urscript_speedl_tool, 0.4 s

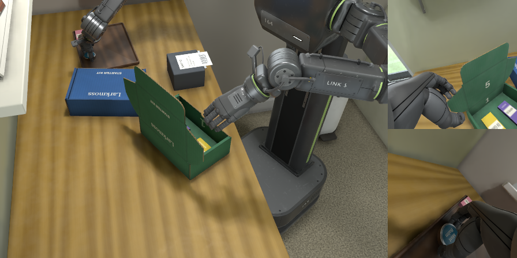R -380 942 1226, -1 100 1, -55 -1 83, 39, tips 13 8 104, 18 60 105, 4 61 105, -10 55 102, -23 75 92. L 67 693 680, -23 91 36, 84 0 55, 36, tips 12 -15 104, 18 -64 105, 4 -64 105, -10 -64 102, -23 -66 92. Base. Camera 958, 1 74 67, 100 -1 0

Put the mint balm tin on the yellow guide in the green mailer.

speedl(in_tool([0.001, 0.003, -0.093, 0.00, 0.00, 0.00]), a=5) # right
rq_move(181) # right
set_thumb([-0.001, -0.003, 0.001]) # right
set_index([-0.002, -0.004, 0.000]) # right
set_middle([0.000, -0.005, -0.002]) # right
set_ring([0.000, -0.005, 0.000]) # right
set_little([0.000, -0.003, 0.000]) # right
speedl(in_tool([0.001, -0.001, 0.001, 0.00, 0.00, 0.00]), a=5) # left
rq_move(141) # left
set_thumb([0.000, 0.000, 0.000]) # left
set_index([0.000, 0.000, 0.000]) # left
set_middle([0.000, 0.000, 0.000]) # left
set_ring([0.000, 0.000, 0.000]) # left
set_little([0.000, 0.000, 0.000]) # left
set_base([0.000, 0.000, 0.000])
